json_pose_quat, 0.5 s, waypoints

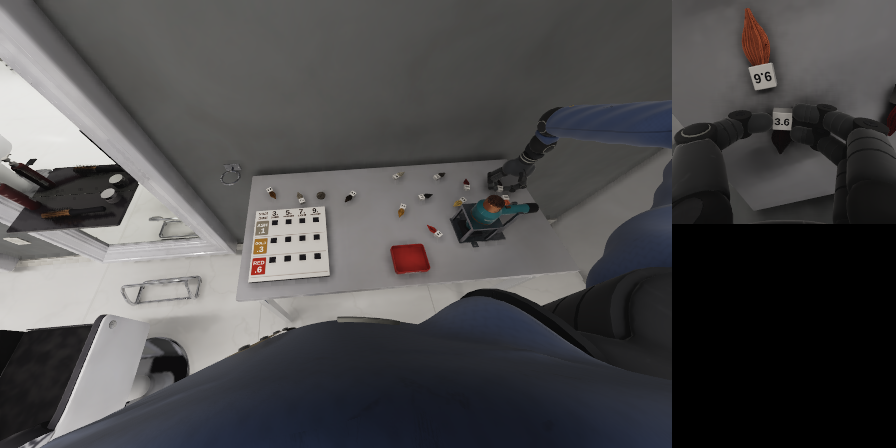R 692 -872 829, 1 0 -100, 45 89 1, 21, tips 0 -25 159, 15 19 160, -15 19 160. Base. Head -9 59. Camera 123 -21 1662, 51 -7 -86, -15 -99 -1
{"arm": {"position": [0.692, -0.872, 0.829], "rotation": [0.004, 0.233, 0.972, 0.003], "gripper": 0.021, "thumb": [0.000, -0.025, 0.159], "index": [0.015, 0.019, 0.160], "middle": [-0.015, 0.019, 0.160]}, "base": [0.000, 0.000, 0.000], "head": [-0.150, 1.027]}

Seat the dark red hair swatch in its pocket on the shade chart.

{"arm": {"position": [0.691, -0.872, 0.828], "gripper": 0.004, "thumb": [0.000, -0.020, 0.157], "index": [0.015, 0.016, 0.159], "middle": [-0.015, 0.016, 0.159]}, "head": [-0.148, 1.024]}
